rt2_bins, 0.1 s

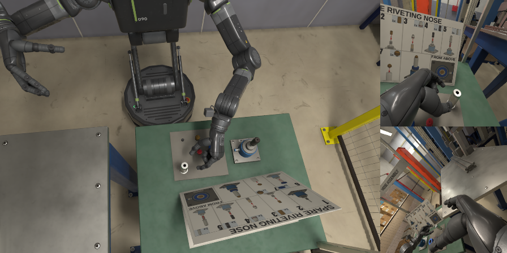R 432 -285 386, 35 91 -24, 91 -39 -13, 96, tips 15 -12 123, 21 106 124, 4 106 125, -13 107 122, -28 104 102. L 663 79 100, 21 -71 -68, -96 -27 -1, 26, tips 15 -19 124, 15 -75 126, 6 -43 75, -10 -40 66, -22 -39 60. Base. Camera 825 -33 911, -33 13 -93, 17 98 7

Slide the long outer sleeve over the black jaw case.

0 128 128 128 128 128 128 0 128 128 128 128 128 128 128 128 128 128 128 128 128 128 128 128 127 127 128 128 128 185 128 128 128 128 128 128 128 128 128 128 128 128 128 128 128 128 128 128
